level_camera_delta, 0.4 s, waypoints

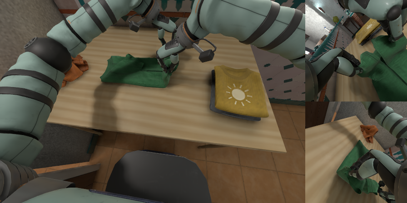R 37 312 270, 7 100 -2, -98 7 20, 0, tips 13 26 105, 18 39 104, 3 39 105. L 50 312 391, 10 99 -1, -99 10 6, 1, tips 13 -30 105, 18 -45 105, 6 -43 105. Base. Head 8 48. Camera 1203, -4 91 42, 100 4 0

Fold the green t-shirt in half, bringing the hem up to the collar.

R500500500500500500499t504534484i496480488m502489493 L500501500500500500499t504468483i497519490m499511493 B500501500 E500497
